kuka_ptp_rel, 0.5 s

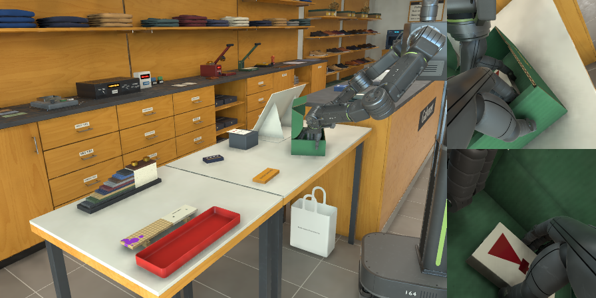R joints 46 12 -88 71 11 -52 74, 524 21 820, 3 1 -100, 98 19 3, 52, tips 12 6 104, 18 71 105, 3 71 105, -11 71 102, -23 75 92. L joints 33 36 -56 79 83 -55 -65, 470 128 847, 0 -2 -100, -10 99 -2, 4, tips 13 -28 105, 16 -45 106, 4 -46 105, -10 -46 102, -24 -45 92. Torso joints 860. Base. Camera 298 1811 1372, 34 -89 -31, -94 -35 -3

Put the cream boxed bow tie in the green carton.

R: PTP_REL {A1 -0.09, A2 0.06, A3 -0.07, A4 0.07, A5 -0.49, A6 -0.26, A7 0.13}
R: GRIP(37.4)
L: GRIP(0.0)
L: SET_little({little_x 1.6, little_y 0.3, little_z 0.2})
